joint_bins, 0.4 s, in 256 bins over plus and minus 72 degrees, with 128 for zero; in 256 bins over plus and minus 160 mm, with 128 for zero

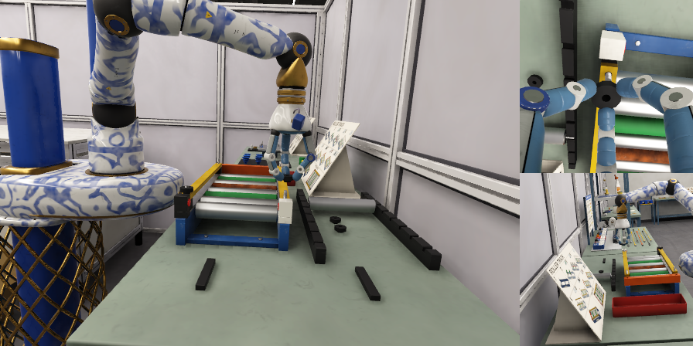R joints 66 56 77 93 -56 77 -138, 523 -169 158, 1 0 -100, -92 39 -1, 24, tips 0 -20 145, 18 10 146, -17 10 145. Torso joints 579. Base. Camera 486 -837 286, -3 98 -19, 100 4 4

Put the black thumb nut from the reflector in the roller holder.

117 124 118 115 136 128 174 15 128 128 128 128 128 128 128 128 128 128 128 128 128
